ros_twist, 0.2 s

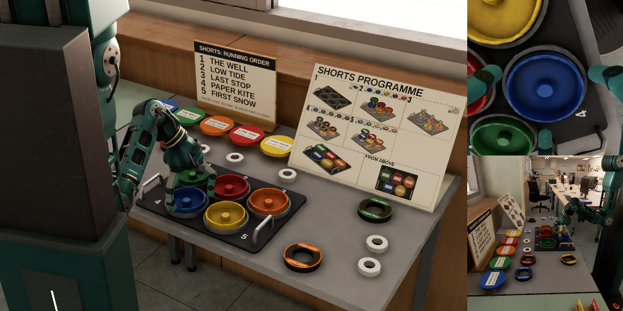R 316 -86 50, 0 0 -100, -28 96 0, 107, tips 0 -62 153, 54 31 153, -54 31 152. Base. Camera -874 -559 954, 81 24 -53, 26 -96 -2

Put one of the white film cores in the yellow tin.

twist: {linear: {x: -0.006, y: -0.025, z: 0.073}, angular: {x: 0.00, y: 0.00, z: 0.00}}
gripper: {position: 0.104}
thumb: {thumb_x: 0.000, thumb_y: 0.026, thumb_z: 0.000}
index: {index_x: -0.011, index_y: -0.006, index_z: 0.000}
middle: {middle_x: 0.009, middle_y: -0.003, middle_z: 0.000}
cmd_vel: {linear: {x: 0.000, y: 0.000}, angular: {z: 0.00}}
